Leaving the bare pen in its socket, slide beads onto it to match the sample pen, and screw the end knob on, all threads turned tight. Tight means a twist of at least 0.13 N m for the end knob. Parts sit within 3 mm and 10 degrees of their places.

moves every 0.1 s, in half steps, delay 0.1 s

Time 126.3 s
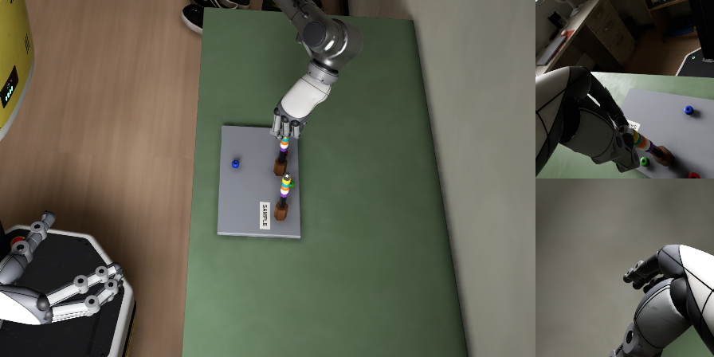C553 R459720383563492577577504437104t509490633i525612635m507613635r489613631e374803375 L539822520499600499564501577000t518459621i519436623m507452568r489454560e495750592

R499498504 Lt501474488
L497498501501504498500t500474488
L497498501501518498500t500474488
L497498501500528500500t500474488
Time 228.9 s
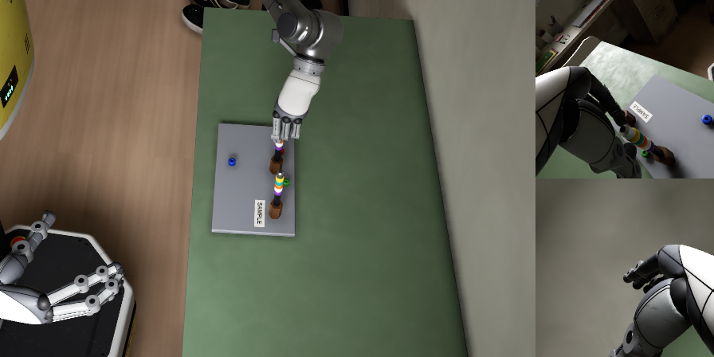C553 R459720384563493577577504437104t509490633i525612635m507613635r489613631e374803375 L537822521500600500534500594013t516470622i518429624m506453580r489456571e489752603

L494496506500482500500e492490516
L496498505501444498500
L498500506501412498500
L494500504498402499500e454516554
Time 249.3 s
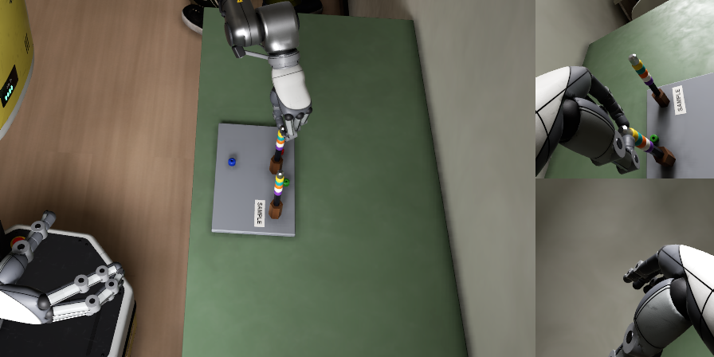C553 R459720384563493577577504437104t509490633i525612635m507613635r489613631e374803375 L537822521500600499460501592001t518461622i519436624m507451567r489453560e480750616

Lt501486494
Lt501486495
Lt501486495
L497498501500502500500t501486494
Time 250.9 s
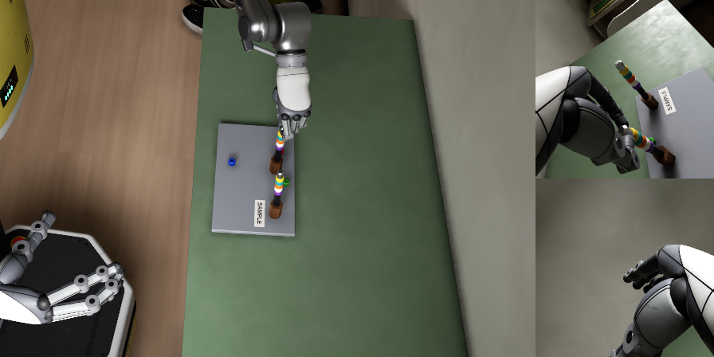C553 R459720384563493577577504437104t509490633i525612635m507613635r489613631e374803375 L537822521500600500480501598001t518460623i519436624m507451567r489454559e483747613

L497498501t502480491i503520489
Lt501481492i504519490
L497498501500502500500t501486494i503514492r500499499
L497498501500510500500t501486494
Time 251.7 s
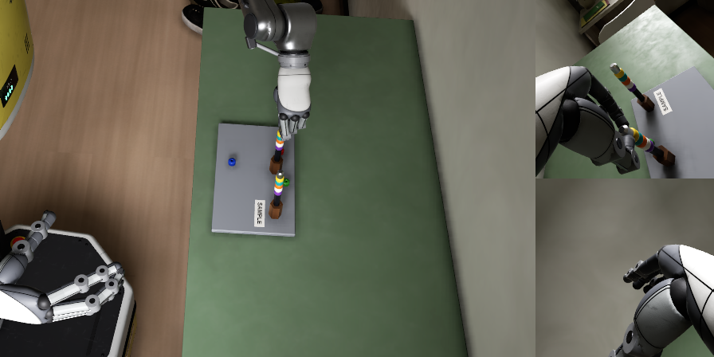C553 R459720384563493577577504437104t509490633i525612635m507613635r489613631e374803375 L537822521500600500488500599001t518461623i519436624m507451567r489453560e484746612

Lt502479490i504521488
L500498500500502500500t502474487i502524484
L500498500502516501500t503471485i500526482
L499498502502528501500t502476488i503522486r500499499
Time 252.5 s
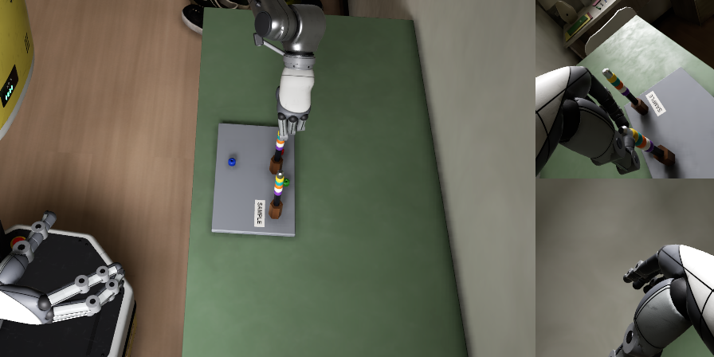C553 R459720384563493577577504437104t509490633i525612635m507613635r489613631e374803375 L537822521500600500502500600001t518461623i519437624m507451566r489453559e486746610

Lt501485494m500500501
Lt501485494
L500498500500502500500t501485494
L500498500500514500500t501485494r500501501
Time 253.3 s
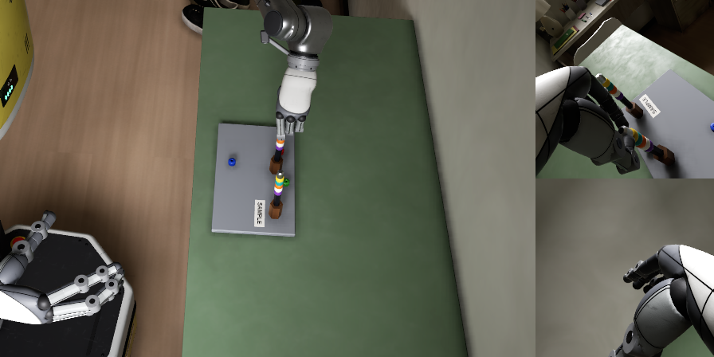C553 R459720384563493577577504437104t509490633i525612635m507613635r489613631e374803375 L537822521500600500515500599001t518461623i519436624m507451567r489454560e487747607

Lt502474487i505524485
Lt503471484i506526482
Lt503470483i506528481
Lt503470483
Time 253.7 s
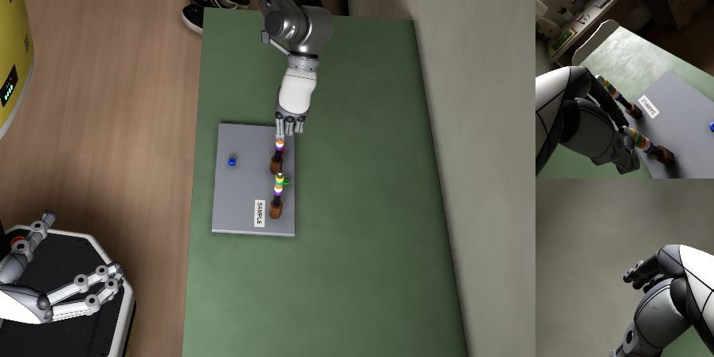C553 R459720384563493577577504437104t509490633i525612635m507613635r489613631e374803375 L537822521500600500516500599001t518461623i519437624m507451567r489454560e487747607

Lt503470483
Lt503470483
Lt501481491i503518490
Lt500497499i500503499
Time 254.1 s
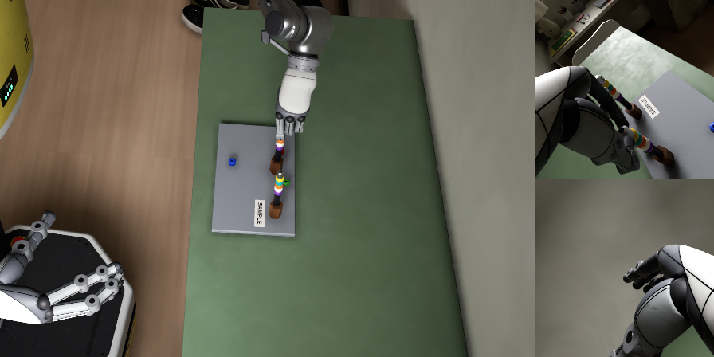C553 R459720384563493577577504437104t509490633i525612635m507613635r489613631e374803375 L537822521500600500516500599001t518461623i519437624m507451567r489454560e487747607

L497500501500500500500t500501500i498500500
Lt500501500i496499500
Lt500501500i499499500
Lt500501500i500499500
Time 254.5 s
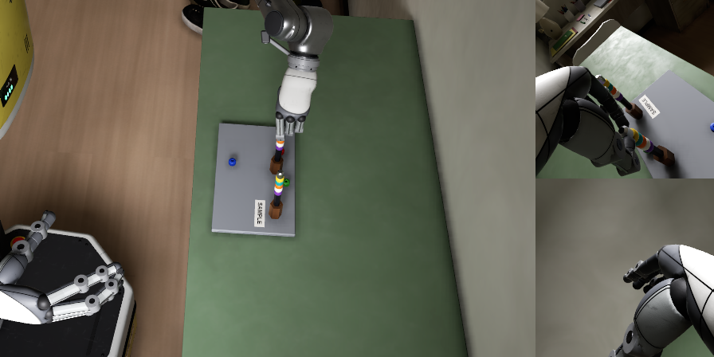C553 R459720384563493577577504437104t509490633i525612635m507613635r489613631e374803375 L537822521500600500516500599003t517463623i519435624m507451567r489454560e487747607

L499498502t499504500i499496500
Lt499508499i499492499m500501505r500502504
Lt499506499i499495499m500501506r500501506
Lm500500506r500501506
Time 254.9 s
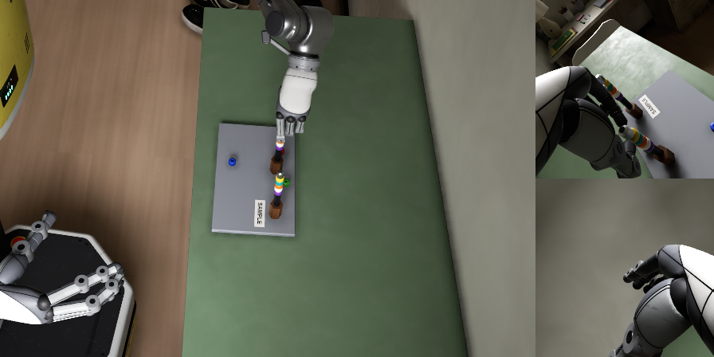C553 R459720384563493577577504437104t509490633i525612635m507613635r489613631e374803375 L537822521500600500516500599013t516469622i518429623m507452572r489455564e487747607

Lm500500506r500501506
Lt500499500m500501506r500501505
Lm500501505
hold
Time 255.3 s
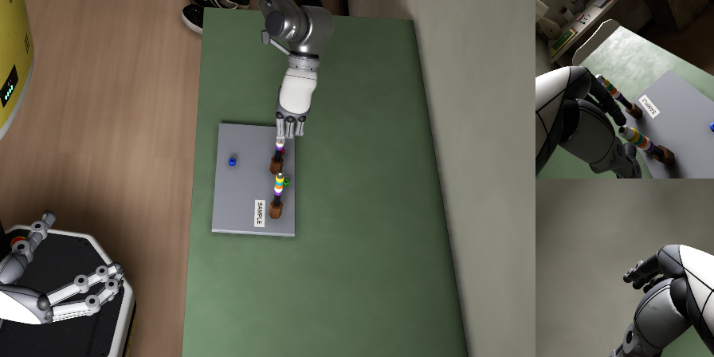C553 R459720384563493577577504437104t509490633i525612635m507613635r489613631e374803375 L537822521500600500516500599013t516470622i518429623m507453578r489456570e487747607

hold
L497500503500464500500
L496500505500428500500
L492498504500414500500e459522547
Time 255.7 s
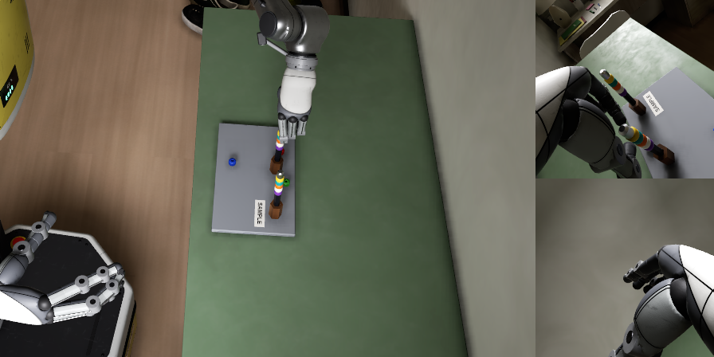C553 R459720383563493577577504437104t509490633i525612635m507613635r489613631e374803375 L537823522500600501491499600012t516469622i518429623m507453580r489456571e485745611

L491496501498412499500e447578537
L494498500499408497500e444606523
L496500501499402497500
L498498499497416495500
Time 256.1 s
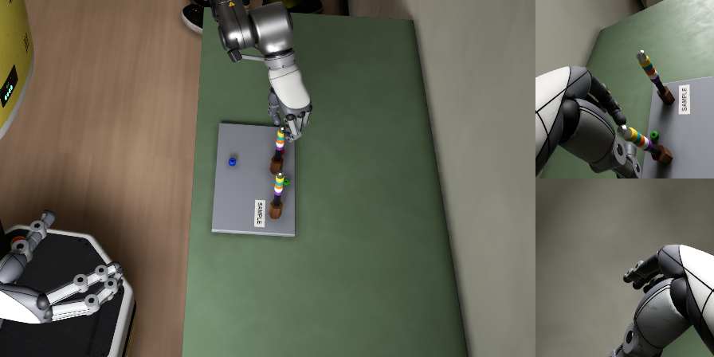C553 R459720384563493577577504437104t509490633i525612635m507613635r489613631e374803375 L536822522499600501439498579012t516469622i518429623m507453580r489456571e477758616

L498498499497454495500
hold
L497498501501498498500
L497500501
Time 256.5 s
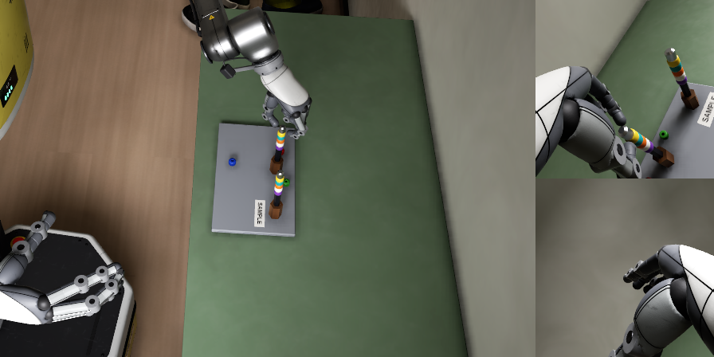C553 R459720384563493577577504437104t509490633i525612635m507613635r489613631e374803375 L536822521500600499419501558012t516469622i518429623m507453580r489456571e472769615

hold
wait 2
L496498499t500497500i500503500
Lt501496500i501504500
L497500501t501496500i501504500
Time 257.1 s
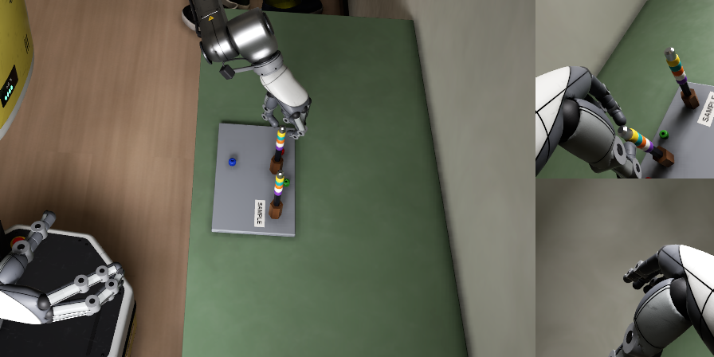C553 R459720384563493577577504437104t509490633i525612635m507613635r489613631e374803375 L536822521501600500419501558011t517469622i518429623m507453580r489456571e472769614

Lt501496500i501504500
Lt501496500i500504500
Lt501496500i500504500
Lt501496500i500504500
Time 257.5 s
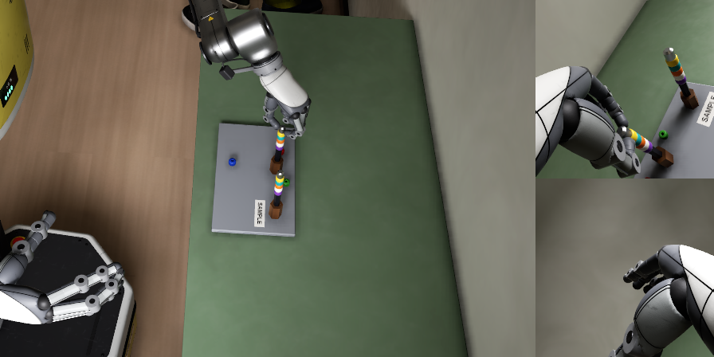C553 R459720384563493577577504437104t509490633i525612635m507613635r489613631e374803375 L536822521501600500419501558003t517463622i519435624m507453580r489456571e472769614

Lt500496499i500504498
Lt501485494i503515492m500500497r500500498
Lt502475488i505524485r500500497
Lt503471485i506526482m500500496r500500497
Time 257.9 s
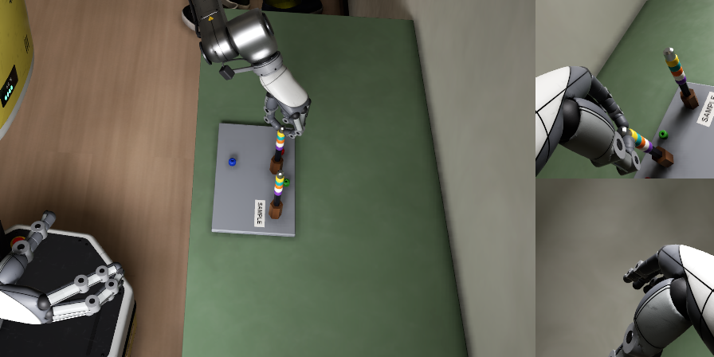C553 R459720384563493577577504437104t509490633i525612635m507613635r489613631e374803375 L536822521501600500419501558001t518462622i519436623m507453579r489456570e472769614

Lt503470485i505528482m500500497r500500497
Lt504470485i506528482m500500497r500500497
Lt504471484m500500497r500500497
Lt504471484i506528481m500500497r500499497
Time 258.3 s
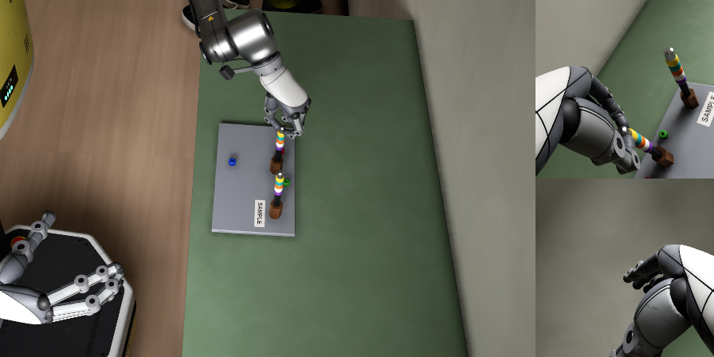C553 R459720384563493577577504437104t509490633i525612635m507613635r489613631e374803375 L536822521501600500419501558000t518461623i519436624m507453575r489456566e472769614

Lt503470484m500500497r500499497
L499498502500508500500t503470484m500500497r500499497
L499498502500522500500t503470484m500500497
L499498502500526500500t503470484m500499498r500499498
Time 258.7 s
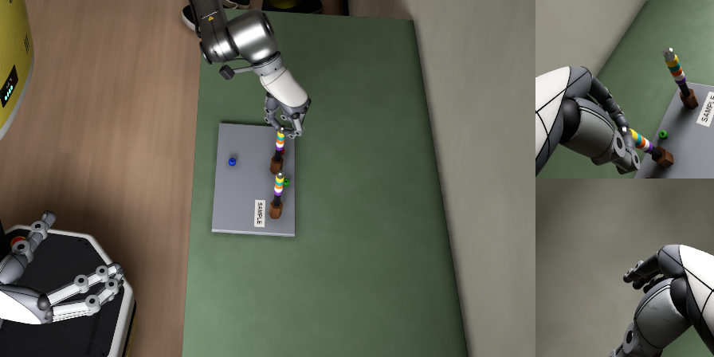C553 R459720384563493577577504437104t509490633i525612635m507613635r489613631e374803375 L536822521501600500420500560000t518461623i519436624m507453571r489455562e473769614

L499498502500516500500t503470484m500499498
Lt503470484m500499499r500499499
Lt503470484
Lt503472485i506527482
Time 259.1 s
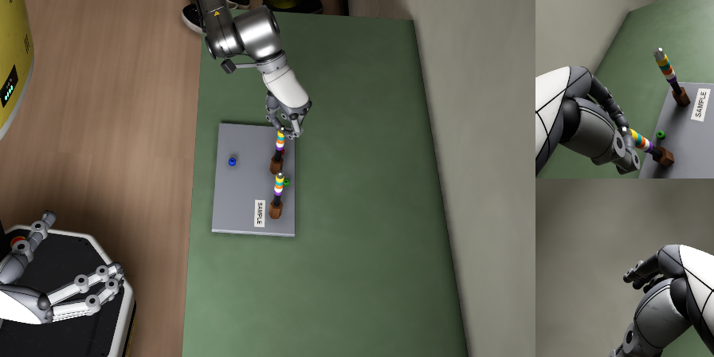C553 R459720384563493577577504437104t509490633i525612635m507613635r489613631e374803375 L536822521500600500428500569001t518461623i519436624m507452568r489454560e473765615

L497498501500508500500t502477489i504522487m500499498r500499498
L497498501500522500500t501482492i503517491
L499498502500526500500t501483492
L499498502500516500500t502480491i504519489r500500501
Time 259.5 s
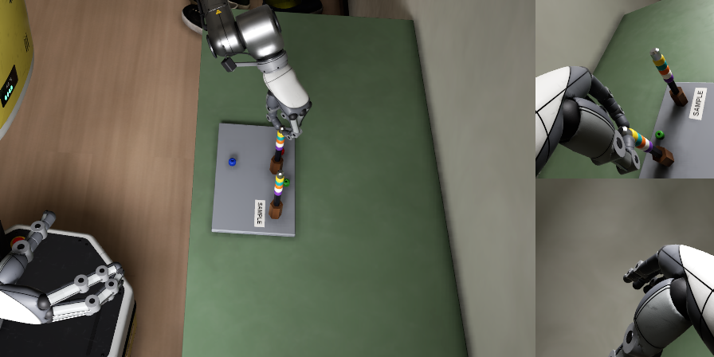C553 R459720384563493577577504437104t509490633i525612635m507613635r489613631e374803375 L536822521500600500432500574001t518461623i518436624m507451566r489453559e474763616

Lt502477489i505522487m500500501
Lt502474487i505524485
Lt503472485i506527482
L498500499500508500500t503470484i506528481
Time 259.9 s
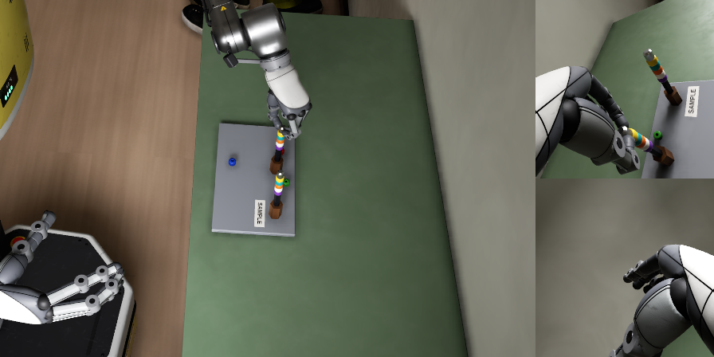C553 R459720384563493577577504437104t509490633i525612635m507613635r489613631e374803375 L536822521500600500438500578001t518461623i519436624m507451567r489453559e475761616

L498500499500522500500t503471484m500501501
L500498500500528500500t503471484
Lt503471484
Lt503470484
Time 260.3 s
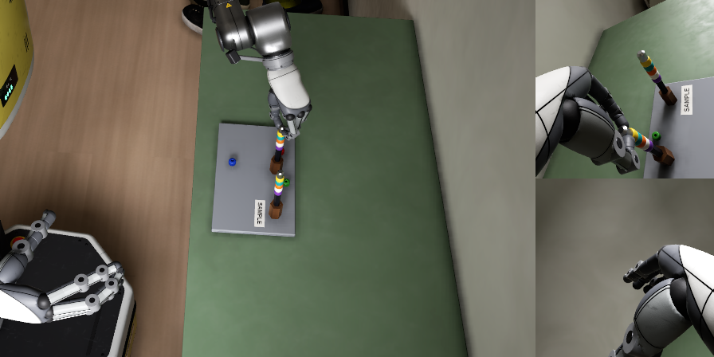C553 R459720384563493577577504437104t509490633i525612635m507613635r489613631e374803375 L536822521500600501447500585001t518461623i519437624m507451568r489453560e477758616

Lt503470484
Lt503470484
L498498499500506500500t503470484
L498498499500514500500t503470484
L498498499498516499500t503470484
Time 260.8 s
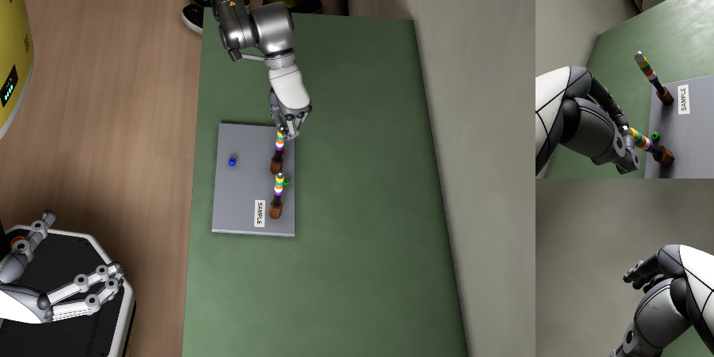C553 R459720384563493577577504437104t509490633i525612635m507613635r489613631e374803375 L537822521500600501453500588001t518461623i519437624m507452568r489453560e477756616

Lt503470484
Lt503470484
Lt503470484
Lt503471484
L496498499500506500500t503471484
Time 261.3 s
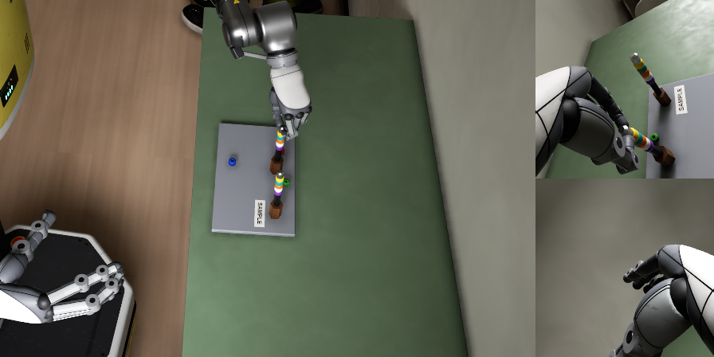C553 R459720384563493577577504437104t509490633i525612635m507613635r489613631e374803375 L537822521501600500456501590001t518461623i519436624m507452568r489453560e478755616

L496498499500514500500t503470484
L498498499500516500500t503471484
Lt503471484
Lt503471484
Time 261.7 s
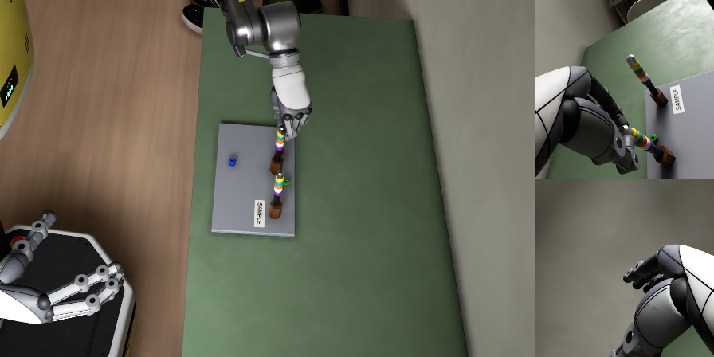C553 R459720384563493577577504437104t509490633i525612635m507613635r489613631e374803375 L537822521501600500463501593001t518461623i519436624m507452568r489453560e479753616

Lt503471484
Lt503471484
Lt501483493i503517491
Lt500498499i500502499
Lt500501500i500499500
hold
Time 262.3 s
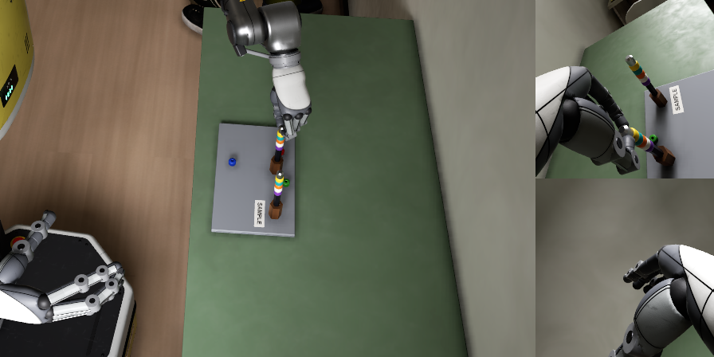C553 R459720384563493577577504437104t509490633i525612635m507613635r489613631e374803375 L537822521501600500463501593002t518462623i518436624m507452568r489453560e479753615

Lt500501500i500499500
Lt500501500i500499500
Lt499504500i499496500
Lt499508499i499494499m500501505r500502505
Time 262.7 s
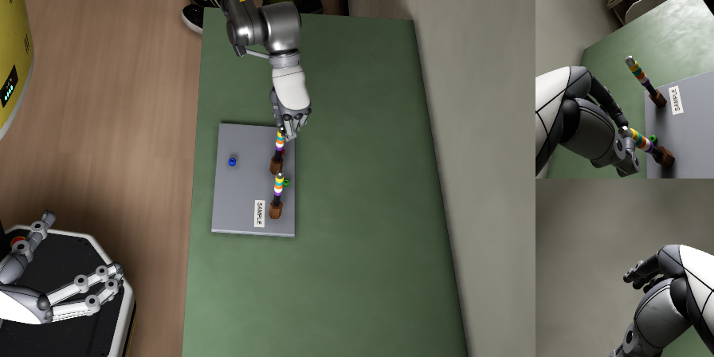C553 R459720384563493577577504437104t509490633i525612635m507613635r489613631e374803375 L537822521501600500463500593005t517464623i518434624m507452568r489453560e479753615

Lt499506499i499496499m500502508
Lt500503500i500498500m500502508r500501506
Lm500500506r500501506
Lt500499500m499499504r500501505
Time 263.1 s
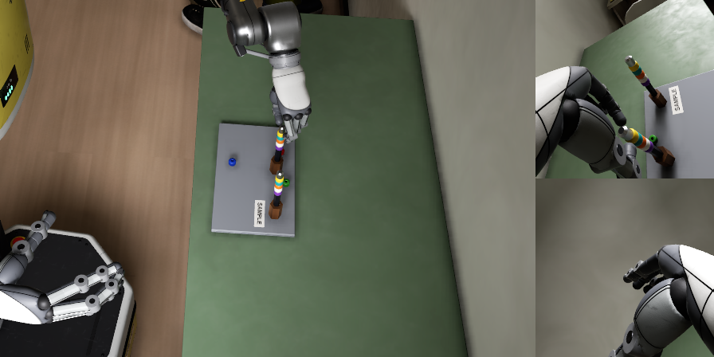C553 R459720384563493577577504437104t509490633i525612635m507613635r489613631e374803375 L537822521501600500463500593012t516470622i518429624m507454576r489455566e479753615

Lr500502504
Lm500500502r500501502
hold
L497500501502488501500
L495500503501460503500
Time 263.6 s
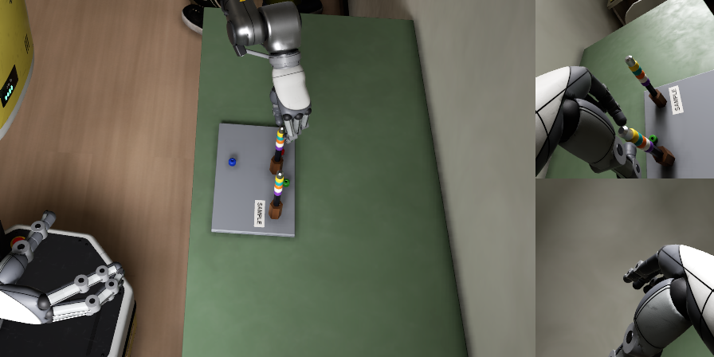C553 R459720384563493577577504437104t509490633i525612635m507613635r489613631e374803375 L537822521501600500463500593012t516469622i518429624m507453580r489457571e479753615

L493500502501436503500
L495498503500426500500
L497498501499438497500
L497498501499466497500
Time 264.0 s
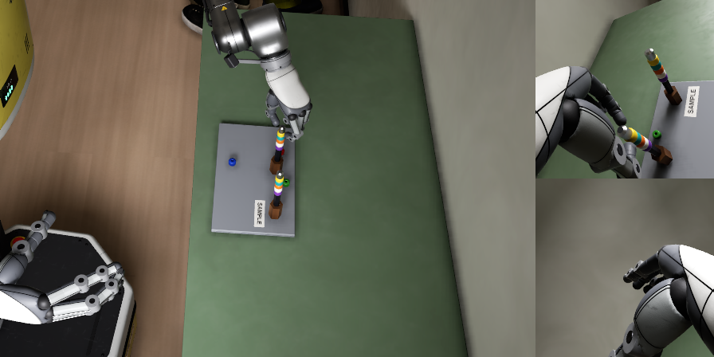C553 R459720384563493577577504437104t509490633i525612635m507613635r489613631e374803375 L536822521499600500427499568012t516469622i518429624m507453580r489457571e474765615

hold
hold
L497500501
hold
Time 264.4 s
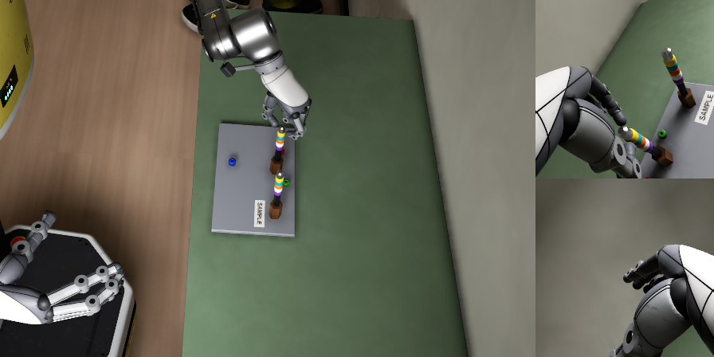C553 R459720384563493577577504437104t509490633i525612635m507613635r489613631e374803375 L536822521499600500421500561012t516469622i518429624m507453580r489457571e473767615

Lt500499500i500502500
Lt501495500i501505500
Li501505500
Lt501495500i501506500
Lt501495500i500505500
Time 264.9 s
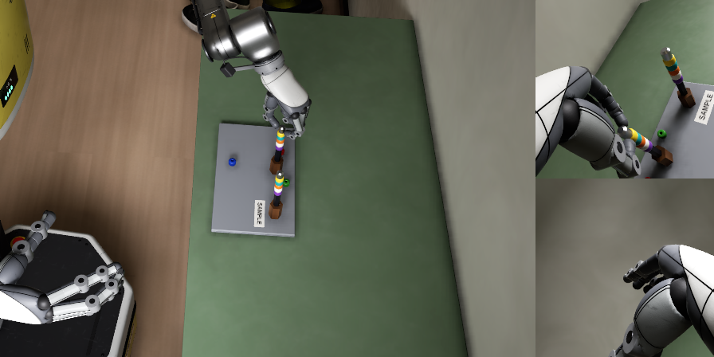C553 R459720384563493577577504437104t509490633i525612635m507613635r489613631e374803375 L536822521499600500421500561005t517465622i519433624m507453580r489457571e473767615

Lt501495500i500505500
Lt500499500i500501499
Lt501490496i502511494m500500498r500500499
Lt502480491i504521487m500500497r500500497
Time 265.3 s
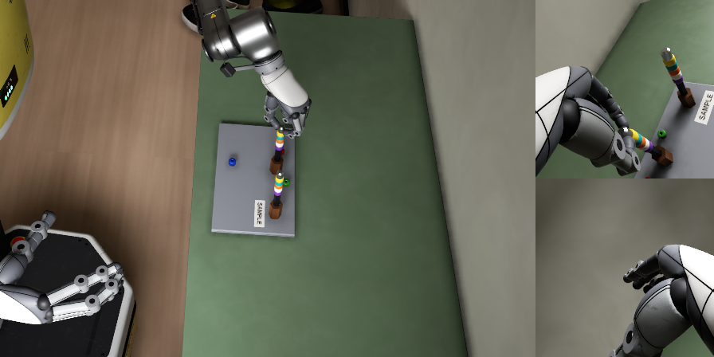C553 R459720384563493577577504437104t509490633i525612635m507613635r489613631e374803375 L536822521499600500421500561001t518462622i519437624m507453580r489457571e473767615

Lt503471485i506528481m500500496
Lt503471485m500500496r500500497
Lt503471485m500500497r500500497
Lt504471485m500500497r500500497
